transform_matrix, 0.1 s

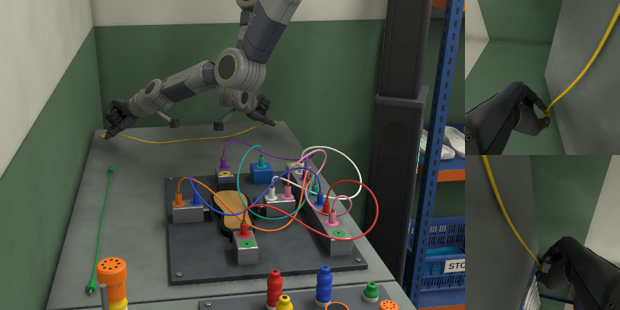R 283 -149 41, -57 -52 -64, 60 -79 10, 2, tips 12 36 124, 16 59 126, 7 45 62, -10 43 56, -22 41 51. L 680 140 46, 62 38 -69, -61 79 -10, 3, tips 14 -33 124, 17 -57 126, 6 -45 64, -10 -42 57, -22 -41 52. Base. Camera -232 1395 593, 35 -86 -38, -92 -38 0
right matrix: 0.559 0.598 -0.574 0.283 0.321 -0.794 -0.516 -0.149 -0.764 0.104 -0.636 0.041; gripper: 0.002; thumb: 0.012 0.036 0.124; index: 0.016 0.059 0.126; middle: 0.007 0.045 0.062; ring: -0.010 0.043 0.056; little: -0.022 0.041 0.051
left matrix: -0.503 -0.606 0.616 0.680 -0.481 0.789 0.384 0.140 -0.718 -0.103 -0.688 0.046; gripper: 0.003; thumb: 0.014 -0.033 0.124; index: 0.017 -0.057 0.126; middle: 0.006 -0.045 0.064; ring: -0.010 -0.042 0.057; little: -0.022 -0.041 0.052
base: 0.000 0.000 0.000

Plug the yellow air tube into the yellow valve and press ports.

right matrix: 0.559 0.598 -0.574 0.282 0.321 -0.794 -0.516 -0.149 -0.764 0.105 -0.636 0.070; gripper: 0.000; thumb: 0.014 0.045 0.121; index: 0.017 0.050 0.123; ring: -0.011 0.043 0.056
left matrix: -0.503 -0.606 0.617 0.680 -0.480 0.789 0.384 0.141 -0.719 -0.103 -0.687 0.076; gripper: 0.000; thumb: 0.016 -0.042 0.122; index: 0.018 -0.048 0.123; little: -0.021 -0.041 0.052
